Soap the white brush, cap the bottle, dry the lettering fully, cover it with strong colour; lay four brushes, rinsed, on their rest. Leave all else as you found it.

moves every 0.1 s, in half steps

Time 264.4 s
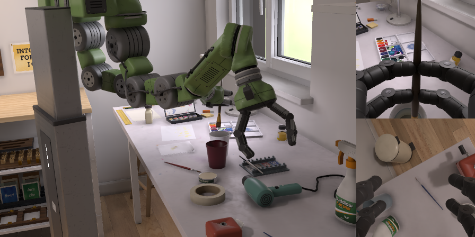C516 R544589492524591465407532518081t518451646i518549647m482549647r482451647e491571569 L534608681541539583591495458001t519509628i518492629m482491629r482510629e447587675

L503508511520508500500
L501518510516506499500
L500528506510504499500
L499540504506502500500
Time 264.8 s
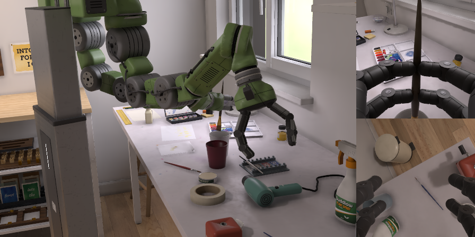C516 R544589492524591465407532518081t518451646i518549647m482549647r482451647e491571569 L535613682544530585589499454001t519509628i518492629m482491629r482510629e446591676

L497548503503502500500t499485489
L497558503
L499558501
L499548501
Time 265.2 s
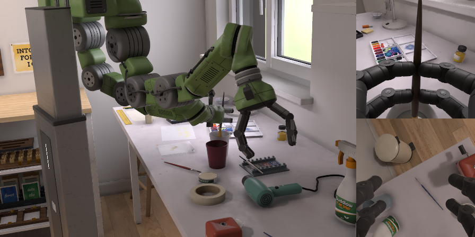C516 R545589492524591465407532517081t518451646i518549647m482549647r482451647e491571569 L536625683544529585589500454001t518509628i518492629m482491629r482510629e447594676

L496536501
L496522501
L497510500
hold
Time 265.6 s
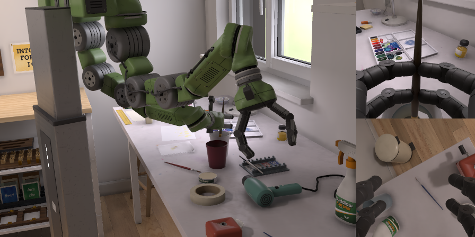C516 R545589492524591465407532518081t518451646i518549647m482549647r482451647e491571569 L535630683544529585589500454001t518509628i518492629m482491629r482510629e447596675

hold
hold
hold
hold
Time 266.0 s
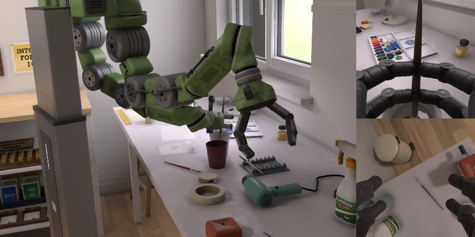C516 R545589492524591465407532518081t518451646i518549647m482549647r482451647e491571569 L535630683544529585589500454001t518509628i518492629m482491629r482510629e447596675

hold
hold
L496488501
R497498503 L496476501
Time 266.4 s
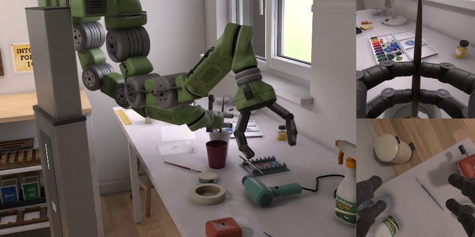C516 R545589492524591465407532518081t518451646i518549647m482549647r482451647e491571569 L535628683544530585589500454001t518509628i518492629m482491629r482510629e447596676

R503500511500498500500 L497462500
R508502523497494500500 L499448501
R520506545493490499500 L497440503
R530508567492488497500 L496436504501498501500
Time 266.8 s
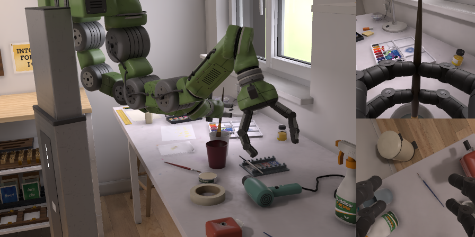C516 R548591499527589464406533511081t518451646i518549647m482549647r482451647e491575573 L535617683544530584588500453001t518509628i518492629m482491629r482510629e446593676

R537510582492486497500 L493442513503494503500
R544512592489482497500 L490450524503490506500
R545514599487482499500 L482468544507482510500
R546516603487482499500 L477486562510476513500
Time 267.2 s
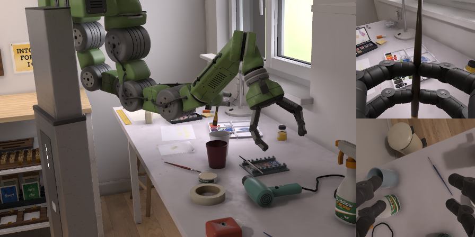C516 R558594519533585459406535496081t518451646i518549647m482549647r482451647e492584586 L532608690534529590593507463001t518509628i518492629m482491629r482510629e447589678

R548516605489482497500 L474506576511470514500
R546514606489484497500 L474518582510468513500
R546512609489484497500 L483524582507470507500
R546510609487484499500 L493526583503474500500
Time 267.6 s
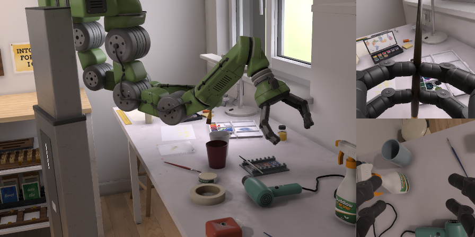C516 R570597543540580456408535481081t518451646i518549647m482549647r482451647e491592600 L528612708511525596598516485001t518509628i518492629m482491629r482510629e452588682

R546512609487486499500 L503526591497480494500
R545512610489486497500 L510528598490484490500
R542508610490486496500 L513530603484490487500
R541508609490488496500 L513532606480496489500
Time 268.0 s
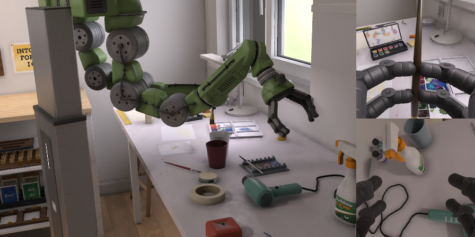C516 R580599567546575453411535469081t518451646i518549647m482549647r482451647e491597611 L530619730502532595600508495001t518509628i518492629m482491629r482510629e455591691

R538508606490488496500 L508534607477500491500
R535508606489484494500 L507536609475504494500
R534508608490482493500 L505538607473506496500
R534506608490478490500 L505538605476508496500
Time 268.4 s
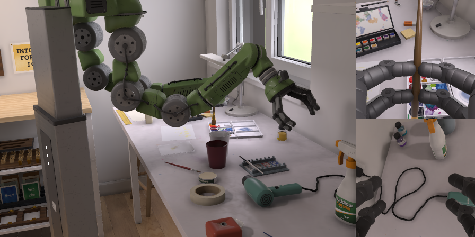C516 R589601591555569453417535456081t518451646i518549647m482549647r482451647e490600621 L533628753505549587600503492001t518509628i518492629m482491629r482510629e453597703

R532506606487474487500 L505536599477508497500
R527508603487472484500 L503530588480508497500
R522508596486470483500 L501520564483506497500
R520506591486468483500 L500514540489506497500
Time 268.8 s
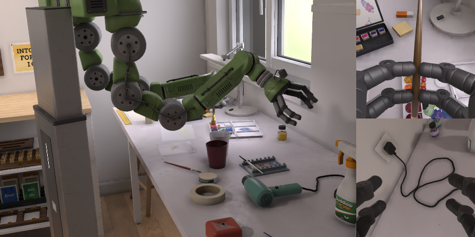C516 R596603613571557459433537436081t518451646i518549647m482549647r482451647e486605627 L534635770509561579599501488001t518509628i518492629m482491629r482510629e451599712

R515504583486468480500 L499504518i499525478m499526480r499473479
R511504574486470477500 L497502506
R510504564484474479500 Li499525478m499526480r499473479
R507504552486478480500 Lt501485490i499525479m499526481r499473480
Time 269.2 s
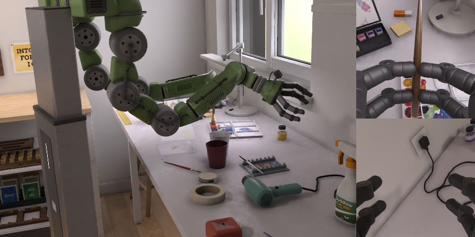C516 R600604629586542470454537420081t518451646i518549647m482549647r482451647e479611629 L534635771511561578599500487001t518509628i518492629m482491629r482510629e450599713

R504502538489482483500 Li499525479m499526481r499473480
R500502525493488490500 Li499525478m499526480r499473479
R497500511496494496500 Li499525478m499526480r499473479
Li499525478m499526480r499473479
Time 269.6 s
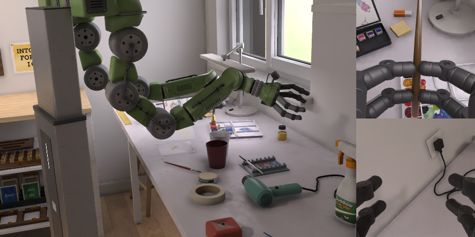C516 R600604634590535475462536415081t518451646i518549647m482549647r482451647e476613629 L534635771511561578599500487001t520509628i518492629m482491629r482510629e450599713

Li499525478m499526480r499473479
R499498499 Li499525478m499526480r499473479
hold
hold
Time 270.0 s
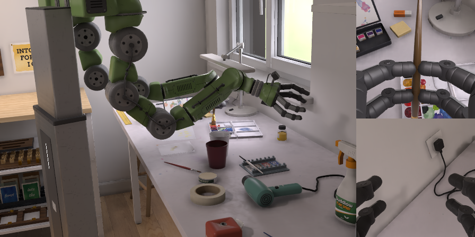C516 R600604633590535475462536415081t518451646i518549647m482549647r482451647e476613629 L534635771511561578599500487001t520509628i518492629m482491629r482510629e450599713

L499504499
L500512500
L501520501499500501500
L500524503
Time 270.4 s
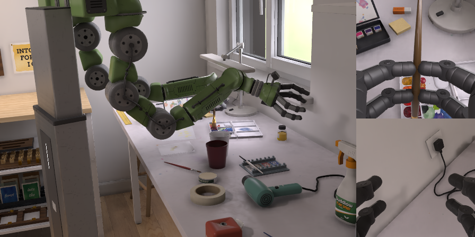C516 R600604633590535475462536415081t518451646i518549647m482549647r482451647e476613629 L534639772510562578599501487001t520509628i518492629m482491629r482510629e451599713

L499524501
L500520500
L499512499
L499506499
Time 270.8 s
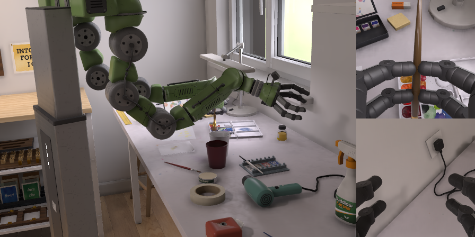C516 R600604633590535475462536415081t518451646i518549647m482549647r482451647e476613629 L535643772510562578599501487001t520509628i518492629m482491629r482510629e452600713

L503502500
L504500501
L499500501
L490500501
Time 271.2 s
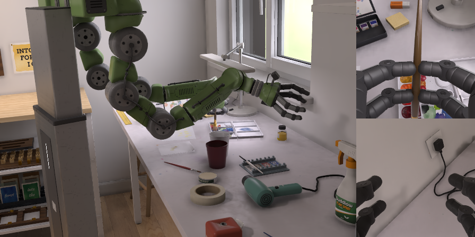C516 R600604633590535475462536415081t518451646i518549647m482549647r482451647e476613629 L535643772510562578599501487001t520509629i518492629m482491629r482510629e452600714

L486500500
L487500499
L496500499
L504500499
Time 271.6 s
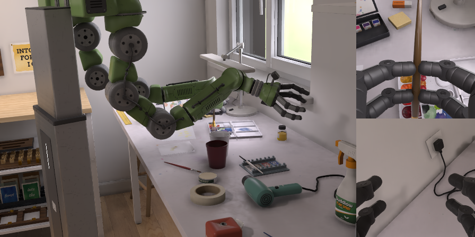C516 R600604633590534475462536415081t518451646i518549647m482549647r482451647e476613629 L534643771510562578599500487001t520509629i518492629m482491629r482510629e451601713

L510500501
L508498503
L500498503
L490498501
